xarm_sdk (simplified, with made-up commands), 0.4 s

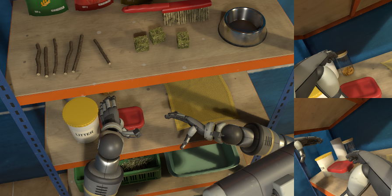R 538 183 117, -15 93 -32, 94 23 24, 81, tips 12 -23 96, 18 101 97, 3 102 98, -11 102 94, -24 99 77. L 582 355 198, 45 -30 -84, -89 -23 -39, 81, tips 13 31 89, 18 -110 90, 3 -111 91, -11 -111 88, -26 -105 71. Camera -90 350 1167, 60 -8 -79, -17 -98 -3
right.set_servo_cartesian([537.8, 182.8, 117.3, 143.7, -66.3, 137.9])
right.set_gripper_position(850)
right.move_thumb(12.2, -22.7, 95.8)
right.move_index(17.6, 101.3, 97.0)
right.move_middle(3.3, 102.1, 97.9)
right.move_ring(-10.6, 102.3, 94.2)
right.move_little(-24.2, 98.9, 76.7)
left.set_servo_cartesian([581.9, 354.5, 197.7, -154.9, -21.6, -85.6])
left.set_gripper_position(850)
left.move_thumb(13.0, 31.2, 89.0)
left.move_index(17.7, -109.8, 89.5)
left.move_middle(3.2, -110.7, 90.6)
left.move_ring(-10.7, -110.9, 87.8)
left.move_little(-25.6, -104.5, 70.7)

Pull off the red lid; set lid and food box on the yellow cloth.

right.set_servo_cartesian([613.2, 218.2, 73.0, 162.2, -67.6, 112.0])
right.move_thumb(12.7, -22.8, 95.6)
right.move_index(17.5, 100.8, 96.8)
right.move_middle(3.7, 102.1, 97.7)
right.move_ring(-10.6, 102.8, 93.9)
left.set_servo_cartesian([611.8, 338.0, 152.8, -158.6, -11.2, -92.4])
left.move_thumb(12.3, 30.8, 88.7)
left.move_index(17.6, -109.8, 89.5)
left.move_middle(3.3, -110.8, 90.5)
left.move_ring(-10.6, -111.4, 87.8)
left.move_little(-25.8, -104.9, 69.8)
